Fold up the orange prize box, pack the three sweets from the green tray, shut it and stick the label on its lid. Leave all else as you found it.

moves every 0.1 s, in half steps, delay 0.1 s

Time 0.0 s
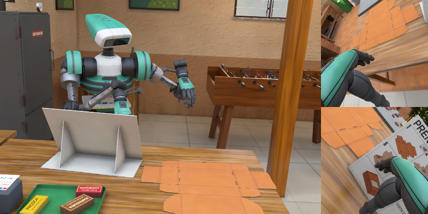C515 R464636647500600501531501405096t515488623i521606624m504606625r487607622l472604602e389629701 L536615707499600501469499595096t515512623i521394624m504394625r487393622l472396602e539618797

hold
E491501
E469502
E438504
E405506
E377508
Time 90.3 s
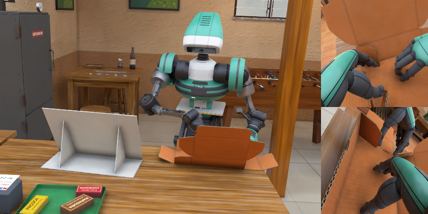C515 R568666648502600498593497464092t514490624i521596627m504598624r488601622l472599605e490623719 L598659640453588501510504599060t515483625i520414628m504403626r487393621l472395602e645648739

Rt501508502i500502499 L491514498501500498500t500516498i501493497m500501499r500508501l500506503
Rt501509502 L491512498501500498500t500516496i500491497m500496499r500500501l500499500
Rt501512502i500500499m500499501 L491512496501500498500t500514496i500492497m500496500r500497500l500498499
Rt501513503i500499500 L491512496501500498500t501518493i500485494m500490498r500490497l500492495
Rt501512502i500501499 L495510497t501521489i500481489m500487494r500486493l501490493
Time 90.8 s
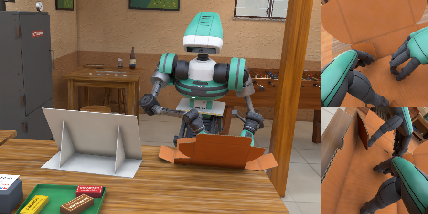C515 R568666648502600498593497464092t514490624i521596627m504599624r488601622l472599605e490623719 L595662640455590502510503599096t515512623i521396624m504396625r487396622l472397603e644648739

Rt501510502m500500501 L497506497502500499500t501519486i500481487m500487492r500490494l500488491
Rt501508502i500503499 Li500485488m500491494r500491494
Rt501507502m500501501 Lt498505494i500494495
Rt501506502i501504499 Lt499493504i500507505m500499500
Lt500481511i500517510m500504501
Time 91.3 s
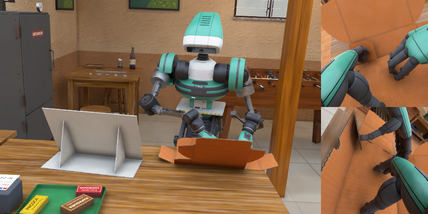C515 R568666648502600498593497464092t514490623i520595627m504598624r488601622l472599605e490623719 L594663640456590503510502599096t516535608i521373609m504382617r487381614l472384594e644649739

Lt501469515i499522511m500508502
Rt501508502i500502499 Lt502468512i499520507m500509502
Rt501510502i500501499m500500501 Lt501478507i500511504
Rt501515503i500498500m500499501 Lt500491502i500502501m500500501
Ri500499500 Lt499502499i500494499m500496500
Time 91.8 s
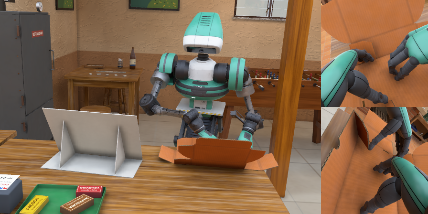C515 R568666648502600498593497464092t514490624i521596627m504599624r488601622l472599605e490623719 L594663640456590503510502599089t516499625i520399622m504391620r487380613l472384593e644649739

Rt501512503i500501499 Lt499512497i500491497m500494499
Rt501510502m500500501 Lt500516495i500490496m500494498
Rt501509502i500502499 Lt500517495i500492497m500495498
Lt500514495i500494497m500496498
Rt501508502i500503499 Lt500512496i500495498m500497499
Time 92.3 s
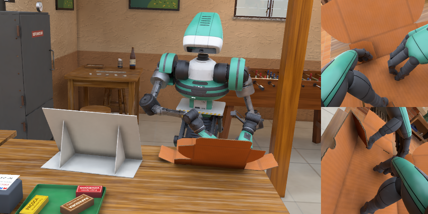C515 R568666648502600498593497464092t514490623i520595627m504599624r488601622l472599605e490623719 L594663640456590503510502599096t515509622i521388619m504385619r487380613l472384593e644649739

Rt501507502m500501501 L501502498t500510496m500497499
Ri501504499 Lt500509497i500497499
Rt501506502 Lt500507497
Lt500506497
Rt501507502i500502499 Lt500506497
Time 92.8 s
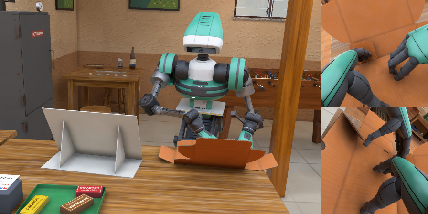C515 R568666648502600498593497464092t514490624i521596627m504598624r488601622l472599605e490623719 L594663640456590503510502599096t516519619i521382617m504383617r487380613l472384593e644649739

Rt501511502i500501499m500500501 Lm500498500
Rt501513503i500499500m500499501
hold
Rt501512502i500501499
Rt501510502m500500501 L503502497500500500500t499502500i500503502m500502502r500503502l500502502
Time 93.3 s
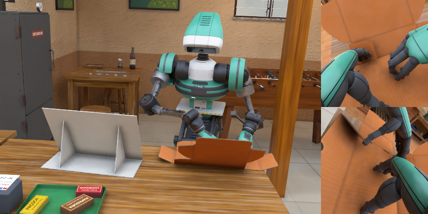C515 R568666648502600498593497464092t514490624i521595627m504599624r488601622l472599605e490623719 L594663640456590503510502599096t516520618i521382617m504382618r487380613l472384593e644649739

L525496491494500500500t499495502i500505503m500503502e505500509
Rt501509502i500502499 L550490485488500501500t500485505i500512506m500508504r500505504l500504504e515496517
Rt501508502i500503499m500501501 L558488486490500501500t500473506i500516506m500510503e522492513
Rt501506502i500504499 L557484489496500499500t501463505i500523507m500515505r500506504l500505504
L552478492499500496500t501467502i500519505m500513504
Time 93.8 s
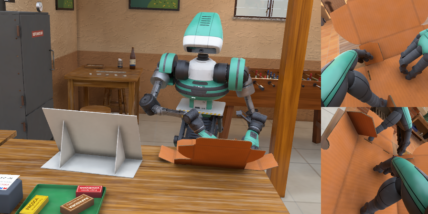C515 R568666648502600498593497464092t514490623i520595627m504598624r488601622l472599605e490623719 L603661638456590496510509599096t515507622i521393622m504389621r488384617l472388597e647648741

Rt501505502 L547468491500500492500t500522496i500490497m500496500
Rt501507502i500502499 L533442493500500485500
R494526502t501511502i500500499m500500501 L519418495499500482500t499530497i500486497m500494500r500503502l500503502
R494490502 L498428499497510482500t500510498i500496500m500499501r500502501l500502501
R494444502504500501500t501512502m500499501 L480452503497522482500i500499500l500503502
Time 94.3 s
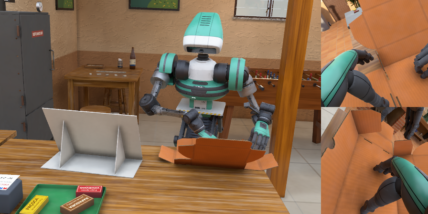C515 R568666648502600498593497464092t514491624i520596627m504599624r488601622l472599605e490623719 L614647637465593495511509599096t515513622i521392622m504391623r488389620l472392600e654643736

R495400497501502498500i501501499e483462482 L473474507497530482500t500497501i500501500r500502501
R487390499503506497500t500493499i501508498m500502500 L472488512496532485500i500503501m500502501
R468414498509516495500 L470494512494532487500t500495501m500501500r500503501l500502501
R448446491514526492500 L468496511496532486500t500499501i500500501m500502501r500501501
R437472488516532490500 L467498509496534486500i500501500m500501500r500503500l500502501
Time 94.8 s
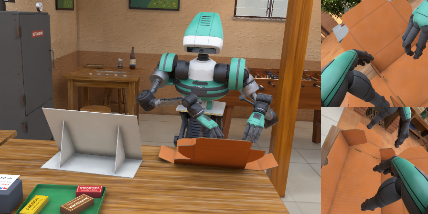C515 R564645648504600502591497459087t515496625i521596627m504600625r488601622l472599605e485615716 L608640639479598499537509592096t515512623i521394624m504393625r488393621l472395602e659638727

R435490489515534488500 L469498508496534486500t500491502i500504501m500503500r500504500l500502501
R437496490515532488500 L470496510496532486500t500498501m500504500l501503502
R437496490516532490500 L468496511496532486500l500501501
R439498489516532490500 L470500510497534488500
R441502489515532488500 L472504510497534490500t500499500i501497499m500503500r500502500l500498499
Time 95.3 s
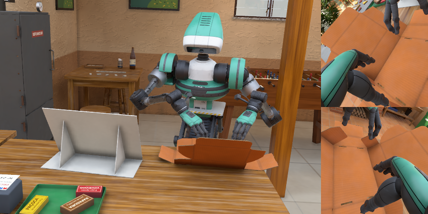C515 R548640645517598513574496433091t515493625i521597627m504600625r488601622l472599605e476616721 L599639642492600500565505576094t515508624i520401626m504397625r488397622l472398604e661634719

R444504486513532486500 L471510508496534493500t500497501i501496499m500501500l500501501e489498482
R450508484511534487500 L472518505497534495500t500490502i500499500m500503500
R455510485508534485500 L474528505499534496500t500499500i500498499m500501500
R459514486508532483500 L476536504499536498500t500495501m500503500
R460516484506532484500 L478538504500536500500t500505499i500497499m500500501l500497498
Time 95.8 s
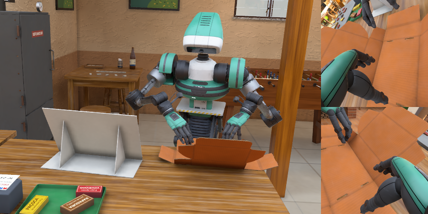C515 R534642642534592517549498413091t515493625i521598627m504600625r488601622l472599605e470619728 L592643643499600499586502551087t515502626i521400626m504400625r488399621l472399604e659632714

R464518483504534484500e482510526 L478538504500536500500i500497498m500499500l501500500
R467518484504534484500 L478538504500536500500m500499500l500501500
R467518484504534484500 L478536504500534500500l500502501
R467520484504534482500 L486522502500522500500
R467520484504534482500 Ll500501501
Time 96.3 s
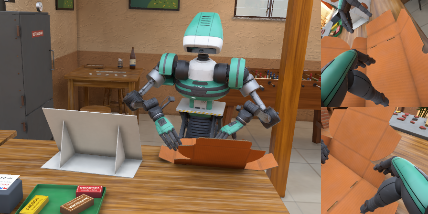C515 R525646637552585507518497402091t515493625i521598627m504600625r488601622l472599605e466622735 L586653644498600499598502519090t515507625i521403627m504400625r488399621l472400604e655633711

R469520484504534484500 L500500500
R471518485504532484500 L501500502l501500500
R481512491503520489500 Ll500499500
hold
R500500500
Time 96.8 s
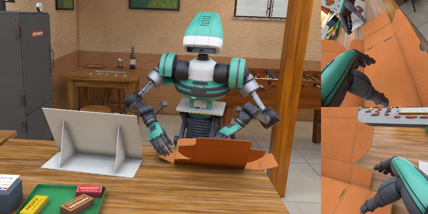C515 R517651632564576494490500400091t515493625i521598627m504600625r488601622l472599605e465626741 L585654644498600499599502516091t515507625i521403627m504400625r488399621l473400605e655633710

hold
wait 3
L501498504
hold
hold
Ri500502499
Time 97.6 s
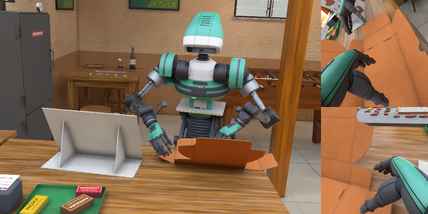C515 R517651632564576494490500401091t515493625i521598627m504600625r488601622l472599605e465626741 L586654645498600499599502516091t515507625i521403627m504400625r488399621l472399604e655633711

hold
R507508494 L500512500
R527534478 L497548503
R545556467 L495576503500498500500
R547560475 L497570503
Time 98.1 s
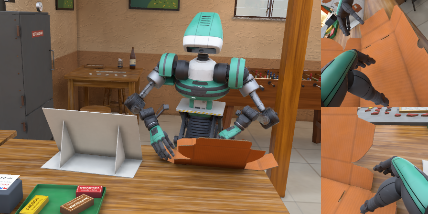C515 R521655629564576494490500400090t515493625i521596627m504600625r488601622l472599605e468627739 L585661645499600499599501516091t515507625i521403627m504400625r488399621l472399604e655634712

R536542496 L498546501
R518504528 L501524502i501493498l500498499
R509476549i500505498 Li500493498l500499500
R513468557i500506497 Lt500493502i500496499m500501501l500501500
R525468555500498500500i500506497 Lt501488503i500501500m500502501
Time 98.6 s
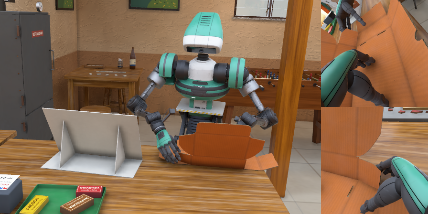C515 R528659634564577493490500401091t515493625i521597627m504600625r488601622l472599605e471631740 L585667645498600498599502517094t515509624i521400626m504401624r488399621l472399604e654636715

R540474549i501506496 Lt500486503
R554480537i501506496
R564486522i501505496 Li500501500
R554492515501500502500i502503498 Lt501486503
R500504523500500508500i502501500e485494512
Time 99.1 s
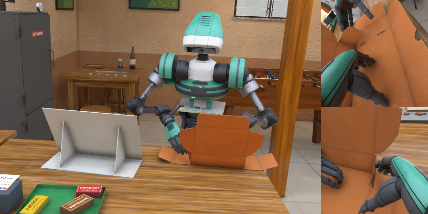C515 R540653645564577494490500400095t515493625i520606622m504600625r488601622l472599605e470633746 L585667645498600498599502517091t515508624i521403627m504401624r488399621l473403606e654636715

R447514535502500516500i502497502
R422510540501504520500i501496502 Lt500486503m500503501
R424502539499510519500i500495503 Lt500485502
R435498542496516518500i499496502
R456506551494518518500
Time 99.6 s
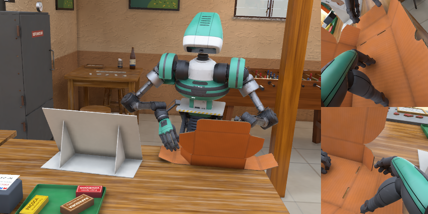C515 R525654656551585489484497401093t515493625i522603624m504600625r488601622l472599605e461630755 L585666645498600498599502517090t515507625i520404627m504401625r488399621l473403606e654636715

R488522563490514511500
R519532563491510505500 Lt501487503
R543526536495510497500 Lt501489503i500498500m500502501
R545512498499510490500 Lt501490502
R522494459504506484500 Lt501488502i500499500
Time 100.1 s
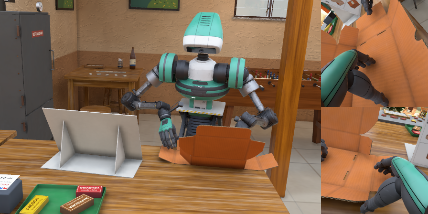C515 R527659669545587478472490404092t515493625i521601625m504600625r488601622l472599605e459632770 L585666645498600498599502517090t515507625i520403627m504401625r488399621l473403606e654636715

R500482438507502481500t501496499i500503500m500504500r500503500l500504498 Lt501487502i500502500m500503501
R495482443506500484500t501496499 Li500502500
R499490459503500489500t501496499i500503500r500503500 Lt501486502
R500496471503500495500t501495498i500503499m500504499r500504499l500503498 Lt501486503
R500500477501500498500t501495498i500504498m500504499r500505499l500503498 Lt500488503i500498500
